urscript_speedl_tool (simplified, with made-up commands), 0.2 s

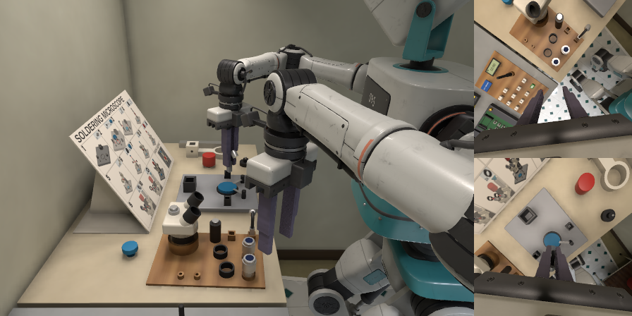R -10 419 847, 0 100 0, 75 0 66, 11. L 80 367 446, 0 100 0, 68 0 73, 50. Base. Camera 535, 1 43 90, 100 -3 0

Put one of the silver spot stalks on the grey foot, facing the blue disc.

right: speedl(in_tool([0.109, 0.073, -0.004, -0.02, -0.01, 1.57]), a=5)
right: rq_move(255)
left: speedl(in_tool([0.000, 0.000, 0.000, 0.00, 0.00, 0.00]), a=5)
left: rq_move(155)
set_base([0.000, 0.000, 0.00])
